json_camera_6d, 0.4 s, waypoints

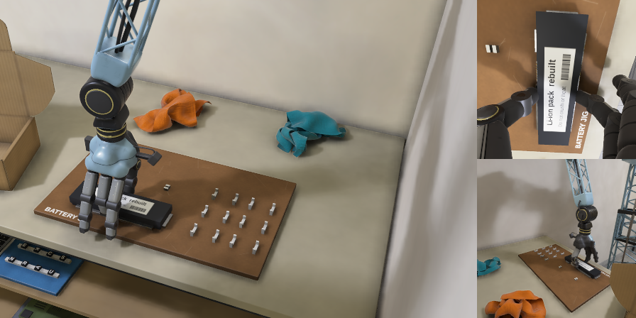R -263 88 1178, -5 79 61, -32 57 -76, 54, tips 0 -39 175, 30 95 176, 0 38 177, -30 99 175. Camera 839, 4 -79 -61
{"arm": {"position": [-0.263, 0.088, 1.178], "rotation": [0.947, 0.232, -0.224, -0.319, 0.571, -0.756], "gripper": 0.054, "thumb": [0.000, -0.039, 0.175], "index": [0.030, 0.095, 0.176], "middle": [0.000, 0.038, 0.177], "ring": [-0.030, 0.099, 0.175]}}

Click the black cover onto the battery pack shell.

{"arm": {"position": [-0.263, 0.090, 1.179], "rotation": [0.947, 0.232, -0.224, -0.319, 0.572, -0.756], "gripper": 0.050, "thumb": [0.000, -0.040, 0.175], "index": [0.030, 0.094, 0.176], "middle": [0.000, 0.037, 0.177], "ring": [-0.030, 0.099, 0.175]}}
